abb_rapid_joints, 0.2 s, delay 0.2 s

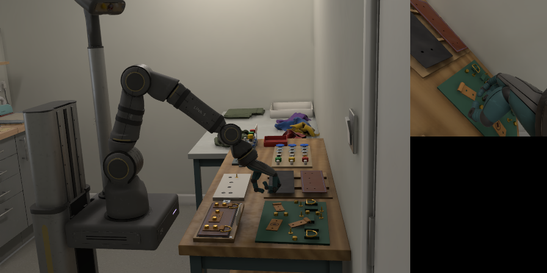R joints -3 8 4 123 -17 15 21, 487 50 55, -2 0 -100, 100 0 -2, 5, tips 15 27 90, 15 52 92, 6 36 62. Torso joints 525. Base. Camera 585 -1309 546, -19 96 -22, 98 19 -6
MoveAbsJ [-2.8,7.8,3.7,122.5,-16.5,14.8,20.9], vmax, fine, tool0;
g_MoveTo 4.5;
Set_thumb [14.7,27.1,90.3];
Set_index [14.8,52.2,91.8];
Set_middle [5.6,36.3,62.2];
Set_torso [524.9];
Set_base [0.0,0.0,0.0];

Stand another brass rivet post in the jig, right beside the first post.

MoveAbsJ [26.1,18.0,16.5,110.2,8.1,16.7,-19.6], vmax, fine, tool0;
g_MoveTo 4.2;
Set_thumb [14.8,27.4,90.4];
Set_index [14.8,52.1,91.7];
Set_middle [5.5,36.4,62.4];
Set_base [-0.1,0.0,0.0];
